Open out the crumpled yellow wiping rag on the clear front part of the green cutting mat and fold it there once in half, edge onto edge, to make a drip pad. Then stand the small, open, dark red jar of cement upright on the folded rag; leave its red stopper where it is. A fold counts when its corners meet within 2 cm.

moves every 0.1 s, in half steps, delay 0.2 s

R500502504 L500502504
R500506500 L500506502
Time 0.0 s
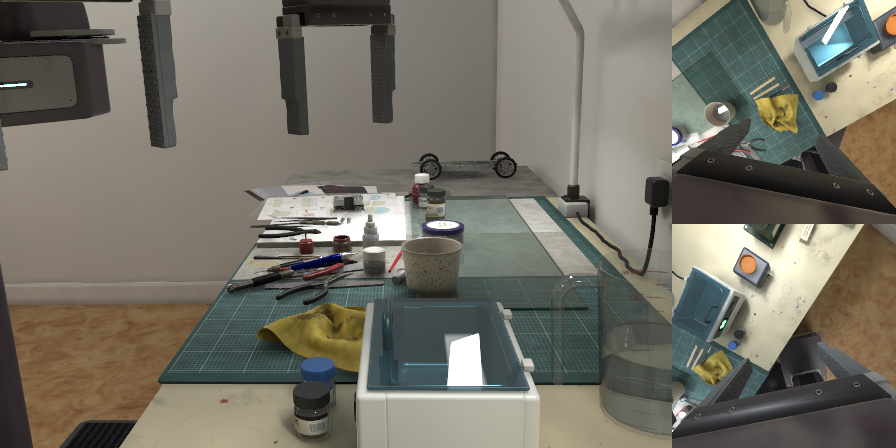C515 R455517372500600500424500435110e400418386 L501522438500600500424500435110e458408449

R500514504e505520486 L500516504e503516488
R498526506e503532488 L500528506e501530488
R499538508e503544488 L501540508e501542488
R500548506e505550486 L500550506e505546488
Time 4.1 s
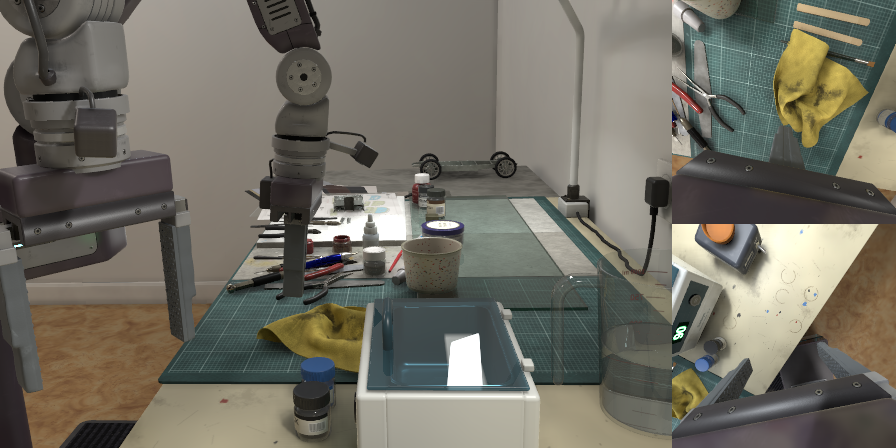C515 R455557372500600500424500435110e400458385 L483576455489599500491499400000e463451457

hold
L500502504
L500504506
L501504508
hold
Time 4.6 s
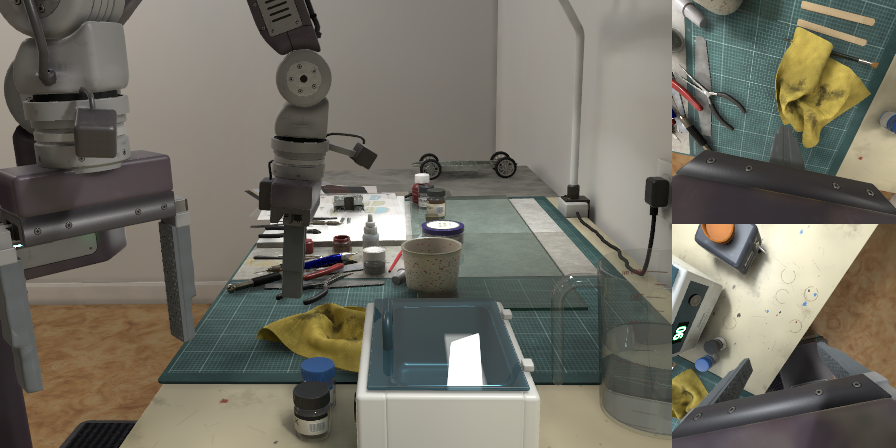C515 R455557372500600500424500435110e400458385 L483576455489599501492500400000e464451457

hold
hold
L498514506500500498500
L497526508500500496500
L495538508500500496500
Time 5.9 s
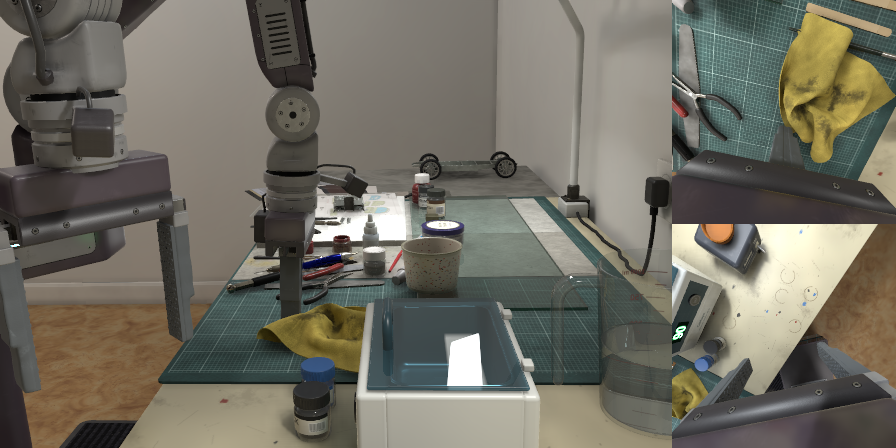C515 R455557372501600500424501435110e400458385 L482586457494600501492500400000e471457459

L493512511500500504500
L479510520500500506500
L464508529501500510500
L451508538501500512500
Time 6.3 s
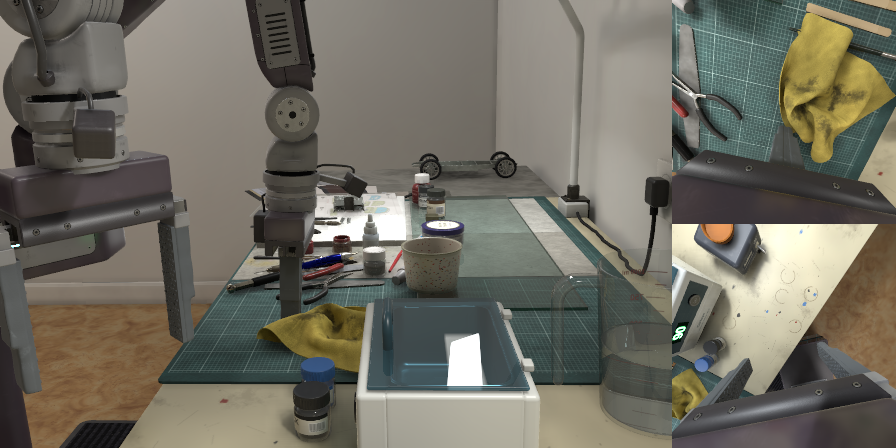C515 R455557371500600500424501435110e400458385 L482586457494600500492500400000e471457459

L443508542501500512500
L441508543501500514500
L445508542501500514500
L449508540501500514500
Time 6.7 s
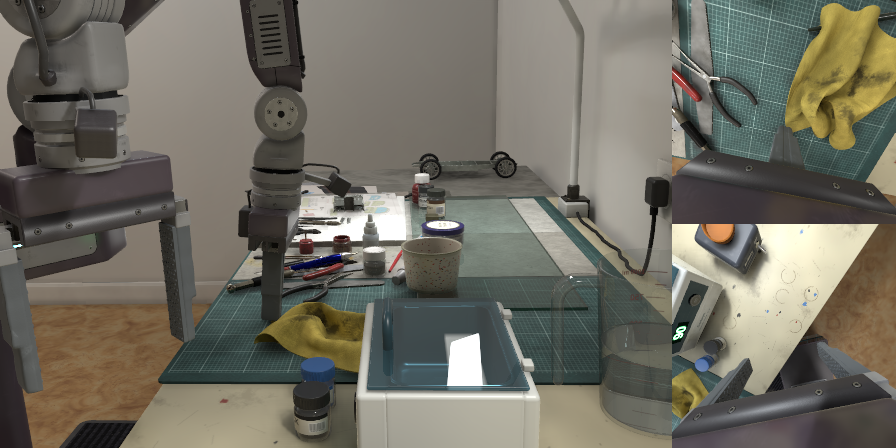C515 R455557372500600500424500435110e400458385 L473586464489599500492499400000e469457465

L457506535503500512500
L470494524503500510500
L487480511
L511462491
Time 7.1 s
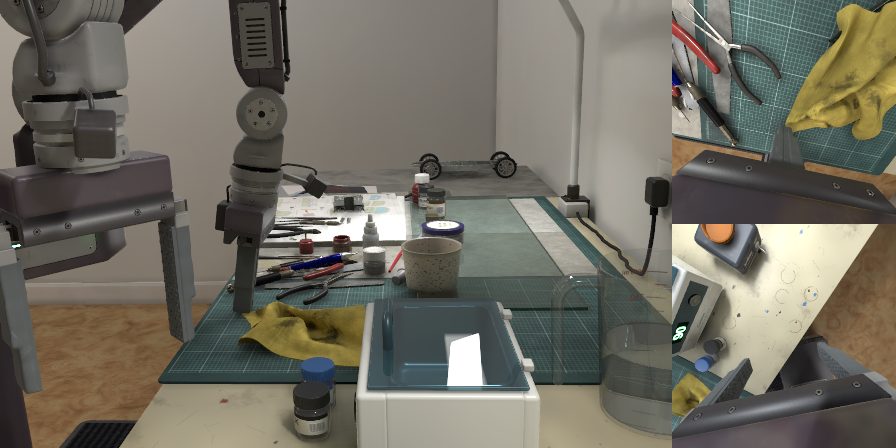C515 R455557372500600500424501435110e400458385 L463586471482598501492499400000e468457471

L530448470500500498500
L546446448500500494500
L557450437499500490500
L561456433497500490500
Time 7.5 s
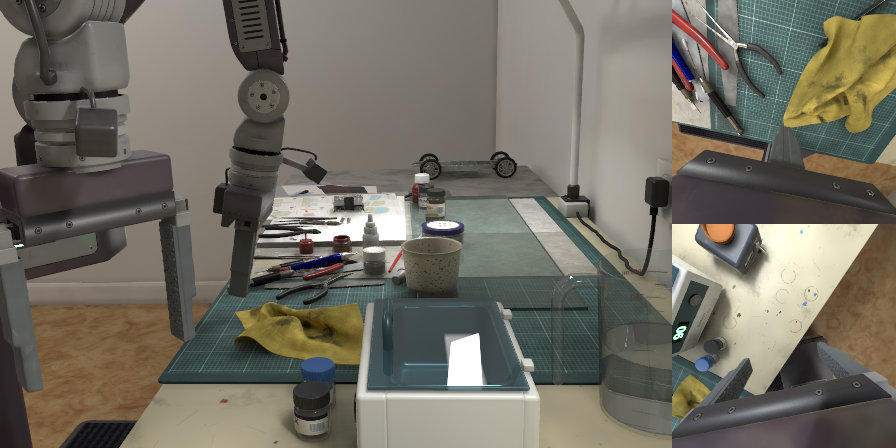C515 R455557372500600500424500435110e400458385 L464579469481598502492500400000e462451467

L557462437495500492500
L543472455496500494500
L526482472498500494500
L513492489
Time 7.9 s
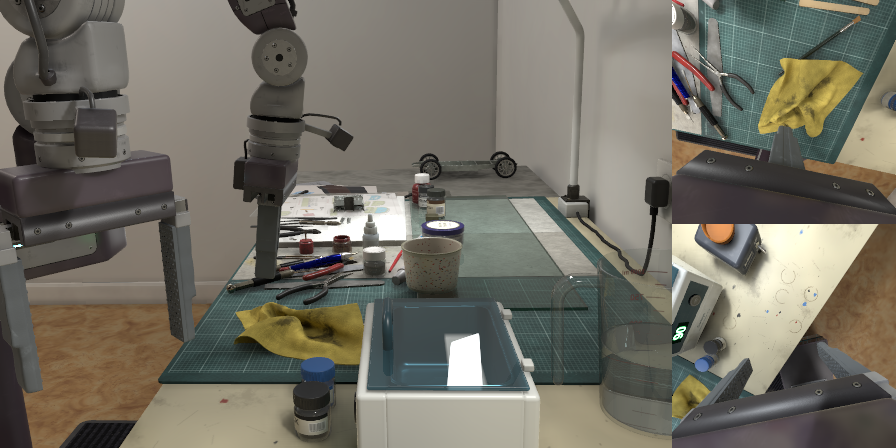C515 R455557372500600500424500435110e400458385 L476569455487599502492501400000e455446456

hold
hold
hold
L494514494
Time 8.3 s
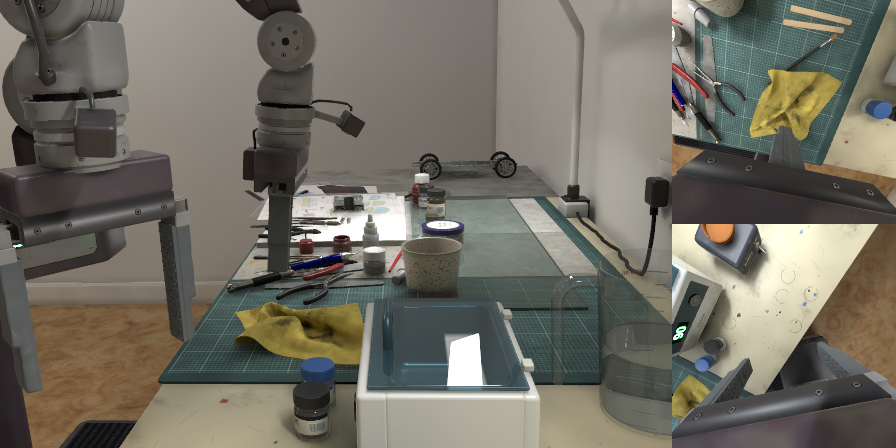C515 R455557372500600500424500435110e400458385 L480566451490599501492500400000e453445454

L485526481500500502500
L473542466500500504500
L464558453498500504500
L462566453498500504500
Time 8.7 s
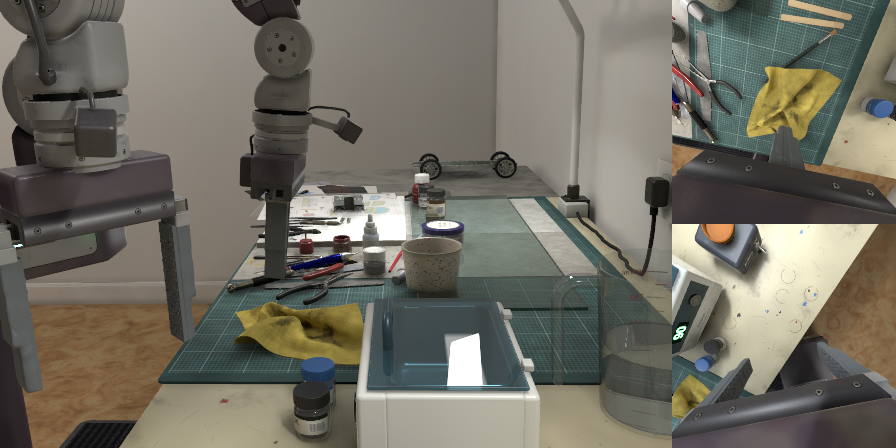C515 R455557372500600500424500435110e400458385 L478568449489599501492500400000e454446453

L467566462
L480556479
L491542493498500500500
L498526498
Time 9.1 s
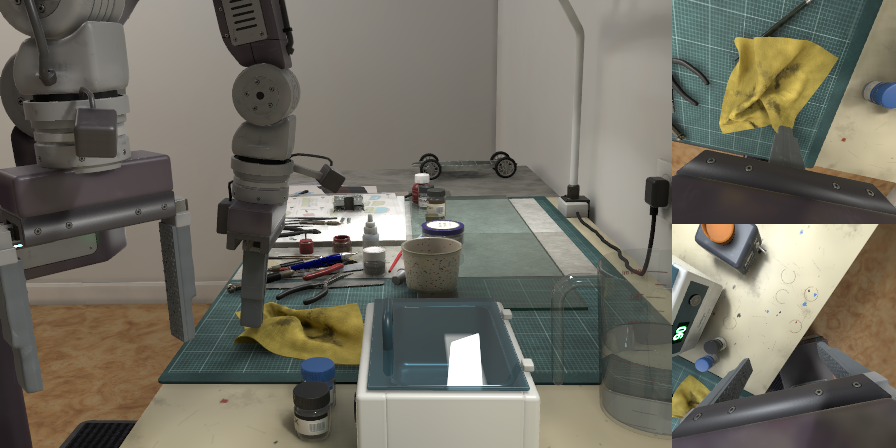C515 R455557372500600500424500435110e400458385 L471581439486599502492501400000e464452445

L500516502
hold
hold
hold
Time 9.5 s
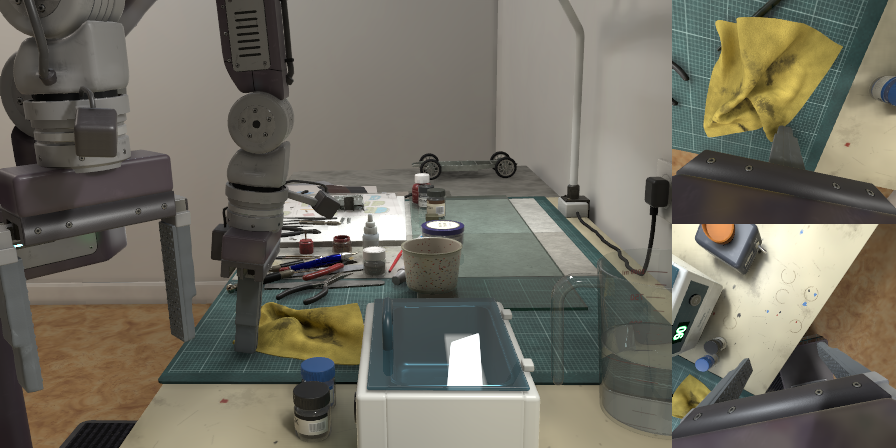C515 R455557372500600500424500435110e400458385 L470586438486599501492500400000e469456443

hold
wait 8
R500502504500500500460 L496508496498500502500
R500502504500500500460 L489508487
R500502502500500500460 L480508473500500504500
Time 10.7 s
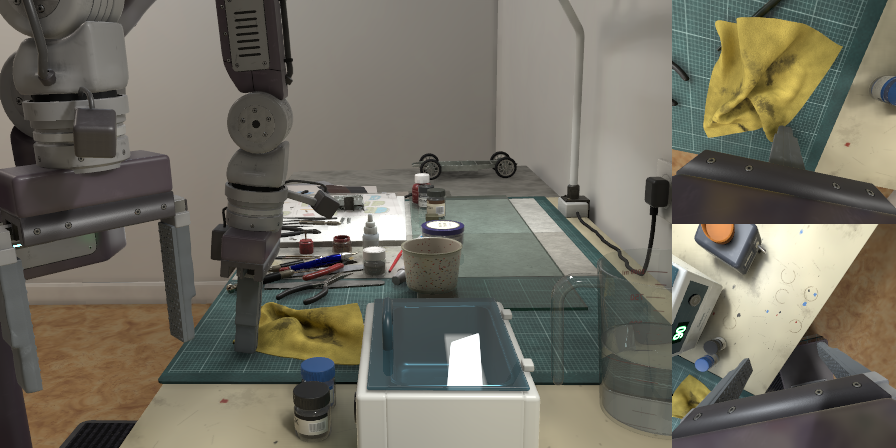C515 R455557372500600500424500435110e400458385 L470586438486599501492500400000e469456443

R500502502500500500460 L473508460500500506500
R500500502500500500460 L470508454
R500502504498500500460 L470508454498500500500
R501502508498496500470 L477504462
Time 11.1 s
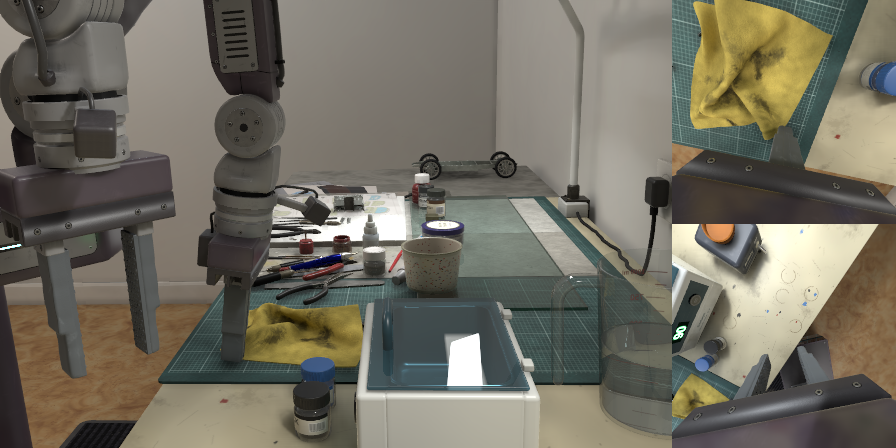C515 R455557372500600500424501435033e400458385 L466586431484599502492501400000e467456438

R501504514500490498500 L486496473496502498500
R502506526500480498500 L505480490496504498500
R501510538498472496500 L523466506496510498500
R502510546498464494500 L546466525496518496500
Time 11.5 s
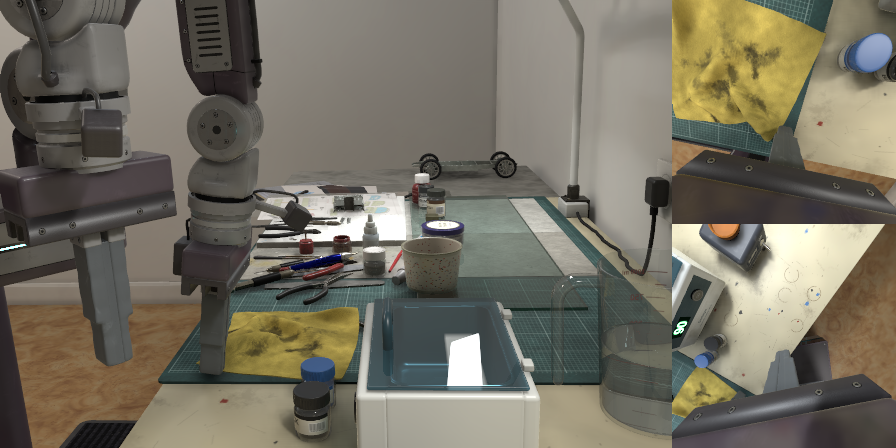C515 R455558373501600500427501431000e400458386 L462585424486599502491500400000e463456431

R502512548500462494500 L565472535498526496500
R502514548500462494500 L581480542498532494500
R504514548498462494500 L590484543498536494500
R502512548498462496500 L592484545497538492500
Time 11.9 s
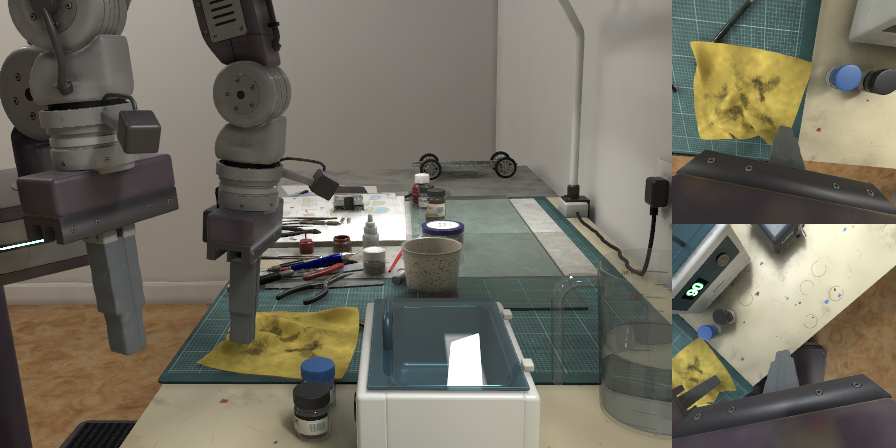C515 R455560382505600500447502415000e399457390 L473578428489599501477498403000e460451438

R502512548500462496500 L592484545497538492500
R502512548500462494500 L592486545497538492500
R502512548500462494500 L590486543497538492500
R502512548500462494500 L585486542499536492500
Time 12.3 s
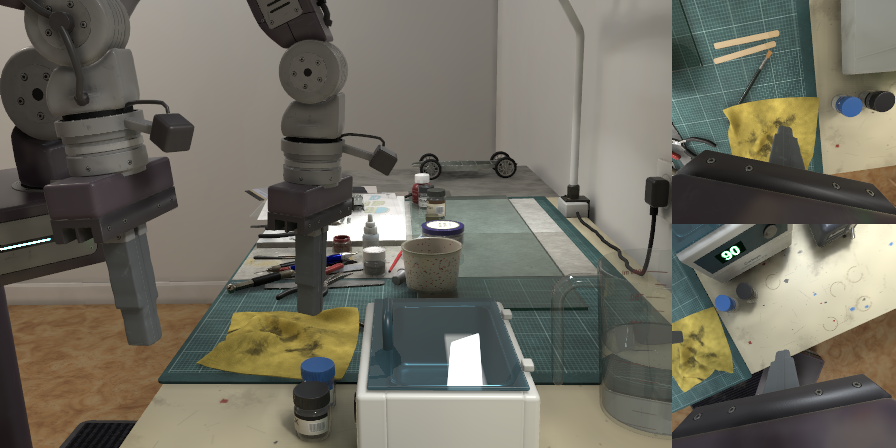C515 R456562392509600500473503404000e399456394 L492574437494600500452497413000e463451446

R500512548498462496500 L577488538499532492500
R502512550498462494500 L558492528500522494500
R502512550500462494500 L538496519500514496500
R500512550500462496500 L517500511
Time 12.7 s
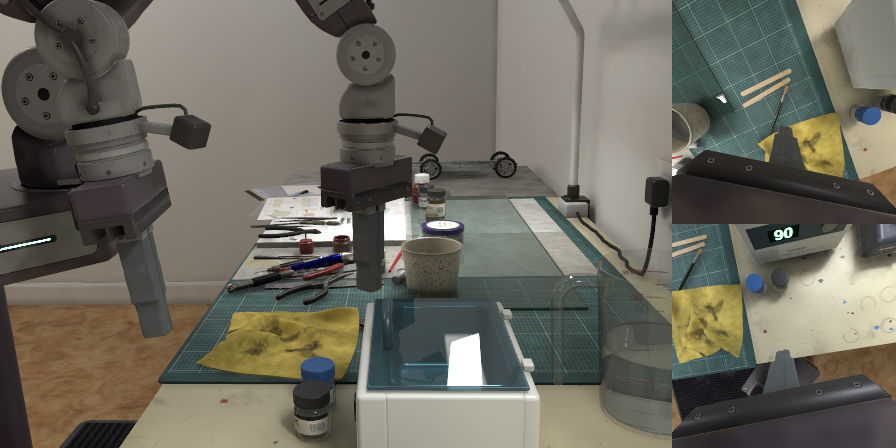C515 R456564401512599502501502400000e398456398 L509570445499600500432499427000e468454451

R504514550500464496500
R510522555500470496500
R521530563500476496500 L500502502
R531538570500486498500
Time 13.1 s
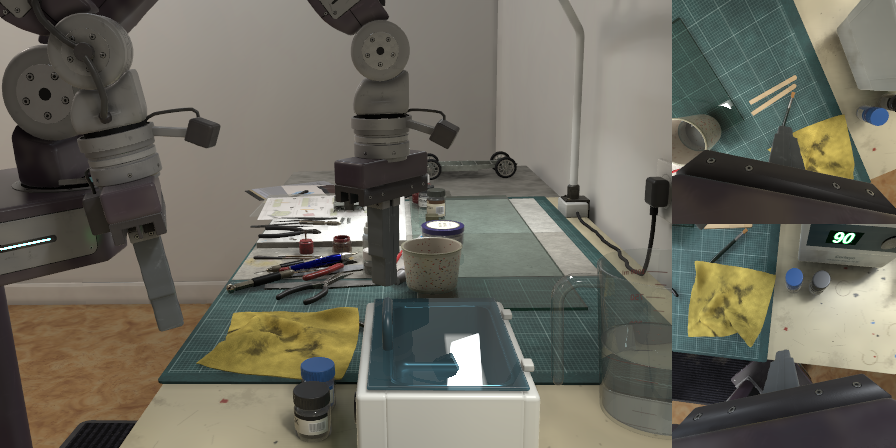C515 R457567411515599505528501404000e399457402 L512570446500600500429500430000e469456452

R538542571500494498500
R531536558
R521526539
R512514519
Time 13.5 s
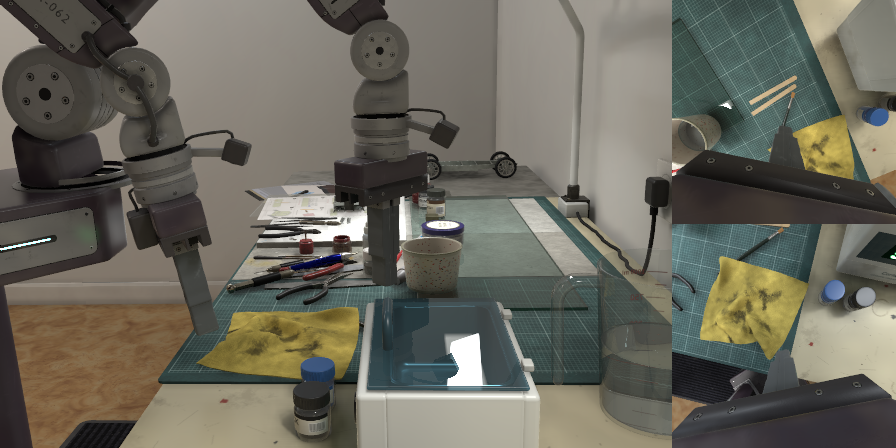C515 R463574425516599506537499407000e405465410 L512570446500600500429500430000e469455452

hold
R500502504
hold
hold
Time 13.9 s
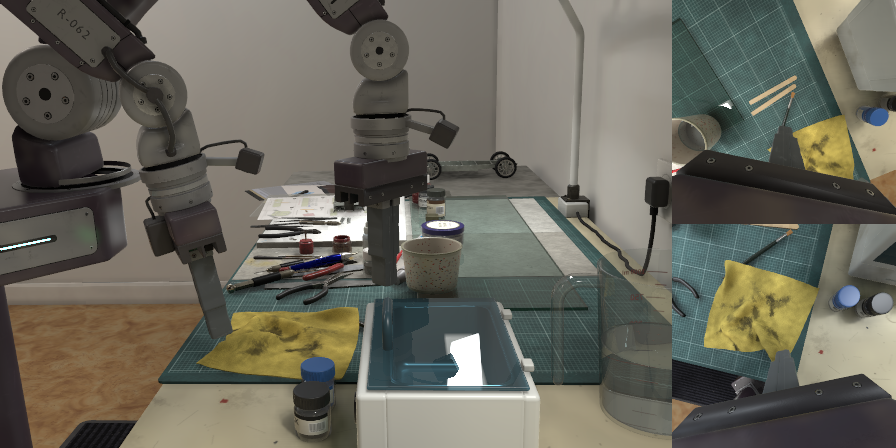C515 R465577428516598506537500407000e407469412 L512570446500600500429500430000e469455452

hold
hold
R502504506
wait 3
R496508504498496504500 L500512504498502500520
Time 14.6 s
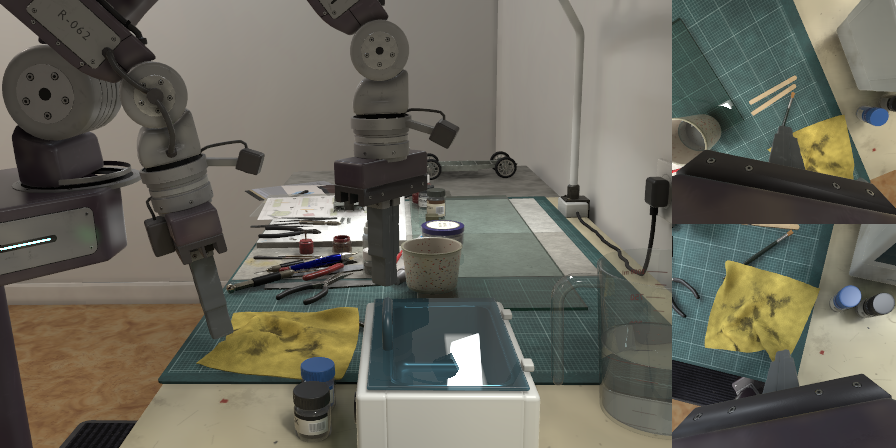C515 R465577429517598506536500407000e407470412 L512570446500600500429500430000e469455452

R493514509497490508500 L500522504498504500500
R487524513493482513500 L498538504500504500500
R481530513491478517500 L498550504500506500500
R481534513491478517500 L498556504500506500500
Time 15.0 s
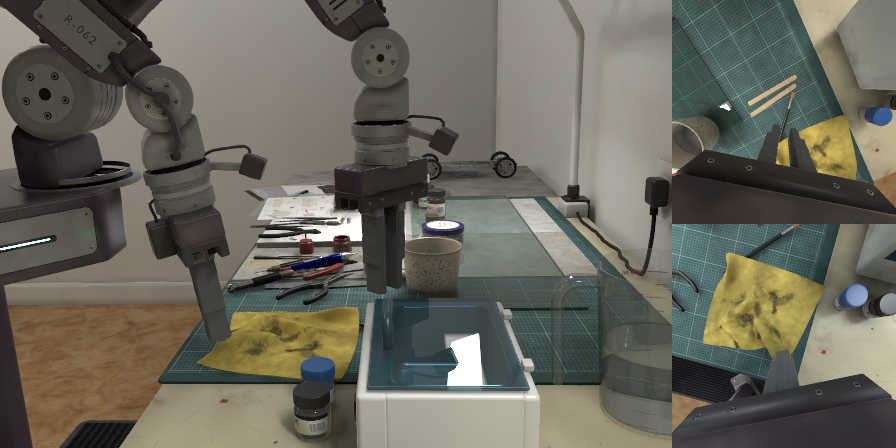C515 R464578429513599505541500409000e408471413 L512572446500600500428500431020e470456452

R485532511493482515500 L498554504500504500500
R490528507495488510500 L498544504
R496522504 L500532504
R498516498 L500520502
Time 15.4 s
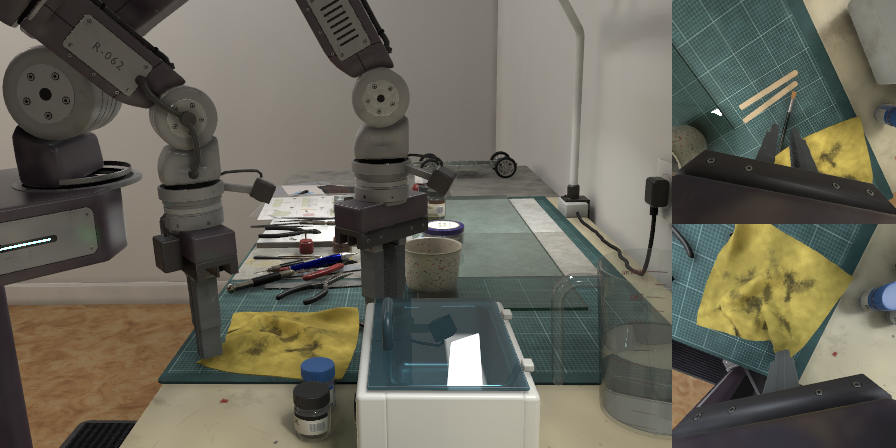C515 R461585431501600501554500416000e411479416 L512583447499600500425500433020e476462452

R497510492 L500512502
R492510479
R490510469
R490510469
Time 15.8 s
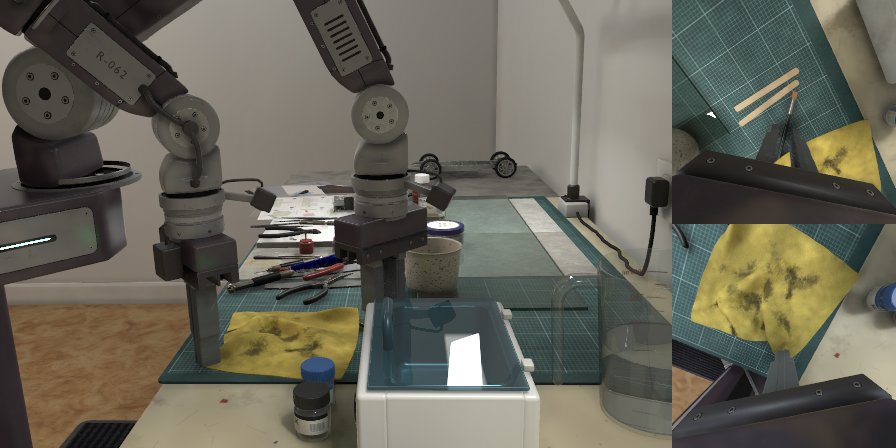C515 R460586430500600501555500416000e412480416 L512587447500600500425500433020e478465451

R490510477
R493510486 L500504504498502500500
hold
L500504502500500500500
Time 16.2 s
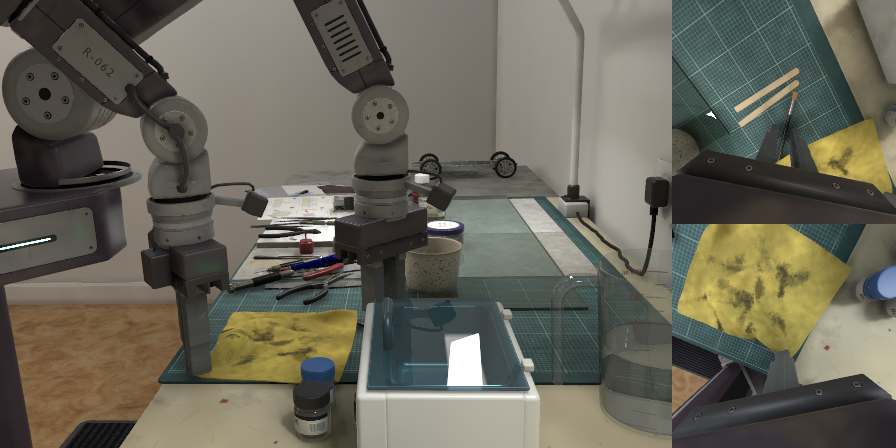C515 R458586425500600501555501416000e412478413 L512587447500600500425500434020e478465451

hold
hold
hold
L500502502500500500480
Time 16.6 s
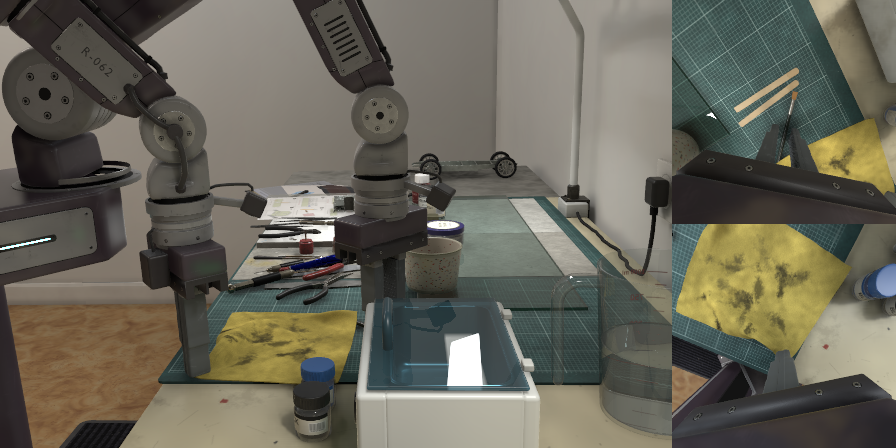C515 R458586425500600501555501416000e412477413 L512587447500600500425500434020e478465451

hold
hold
hold
hold
hold
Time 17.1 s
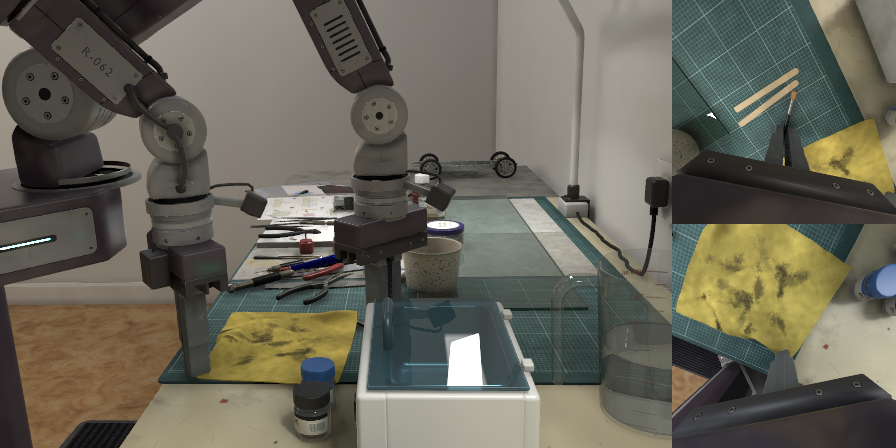C515 R458586425500600501555501416000e412477413 L512587446500600500425500434006e478465451

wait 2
L500500504498500500500
L500496506496498498500
L505490510496492496500
L509486515494486494500
L514486523494476494500
L516488531493468492500
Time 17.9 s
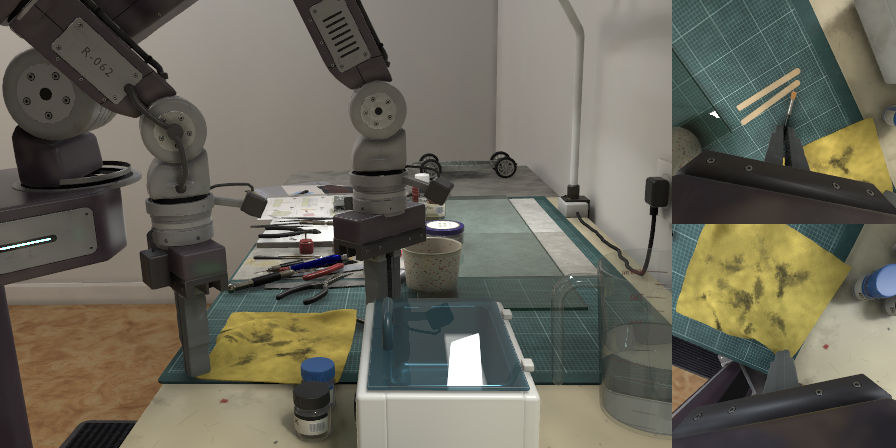C515 R458586425500600501555501416000e412477413 L512585447501600498427500432006e477464453

L519492535493464492500
L517494537495464492500
L515496539495464492500
L513496539497462492500
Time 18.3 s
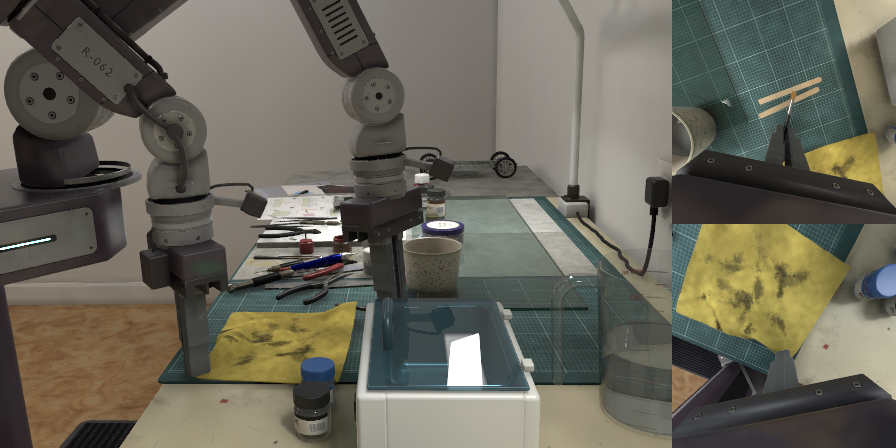C515 R458586425500600501555501416000e412477413 L515582453507600494442500418006e475462458

L513498539498462494500
L509498539498464496500
L511500539500466496500
L513500533500472498500
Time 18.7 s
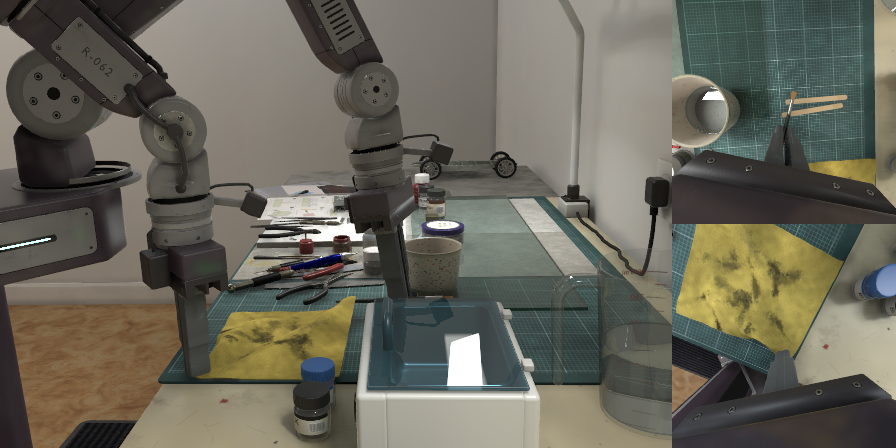C515 R458586425500600501555501416000e412477413 L518581460514599495467500406006e474461462

L518500523500482498500
L523500512500490500500
L528500504
L530498500
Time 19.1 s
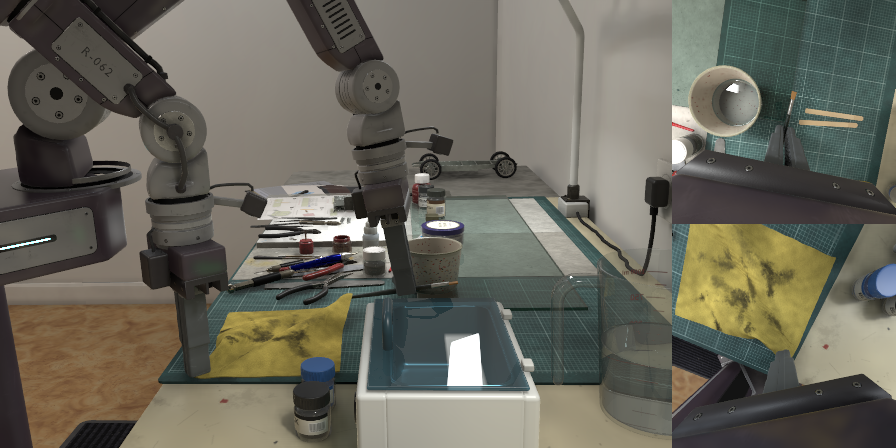C515 R458586425500600501555501416000e412477413 L521580466517599497487499401006e474461464

L530498500
L530498500
L524500500500500498500
L516500501
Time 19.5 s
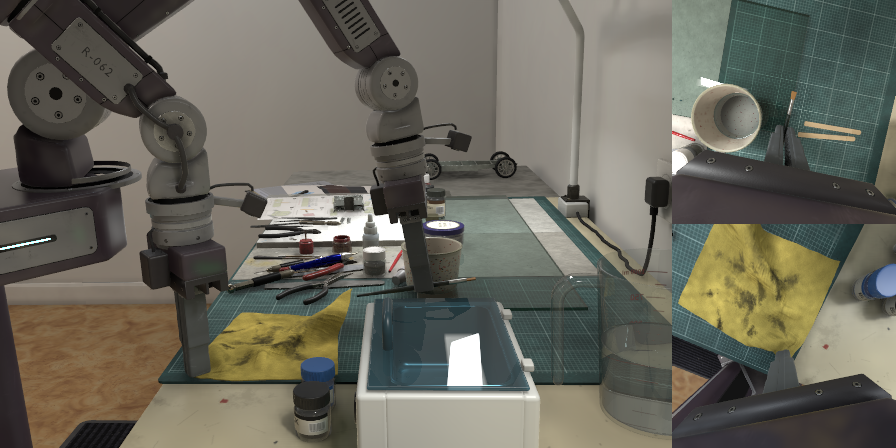C515 R458586425500600501555501416000e412477413 L527579466517599498488500401006e476463464

L510500501
hold
hold
hold
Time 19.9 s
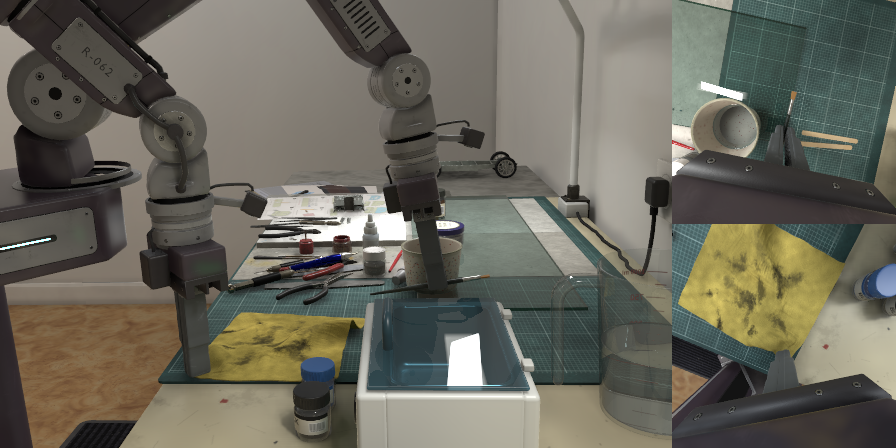C515 R458586425500600501555501416000e412477413 L531578466517598498488500401006e477465463

L500504498500506502500
L499504492500512502500
L501506484500520502500
L500506476500528504500
L500506472500534504500
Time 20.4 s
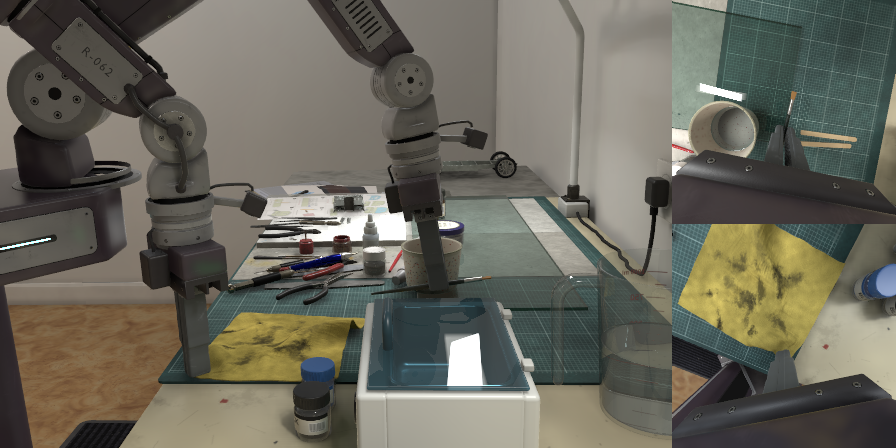C515 R458586425500600501555501416000e412477413 L531578464517599498484500401006e477465463

L500506470500538504500
L498506470500538504500
L494506470500536504500
L492504471500536504500
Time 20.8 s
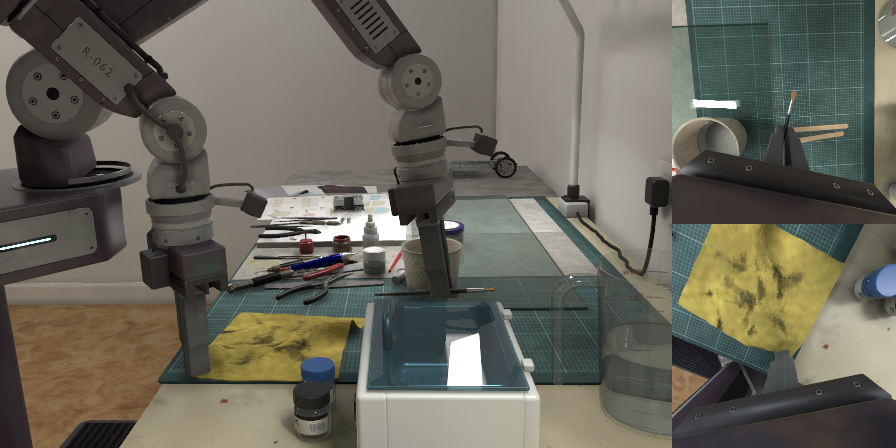C515 R458586425500600501555501416000e412477413 L531579458513599495462500408006e479466460

L492504473500538504500
L490506475502538504500
L488506475502538504500
L488506477502538502500
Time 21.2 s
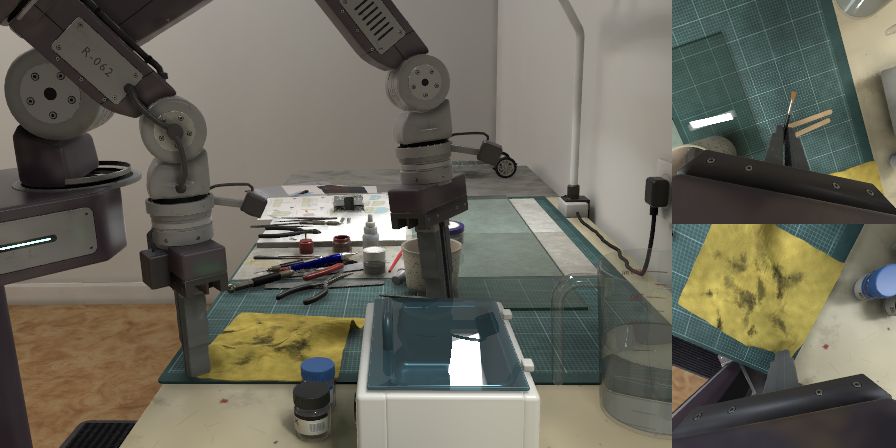C515 R458586425500600501555501416000e412477413 L530579452509599493438500421006e479467457

L486506479502538502500
L483506481502536502500
L481504481502536504500
L483504483504538504500
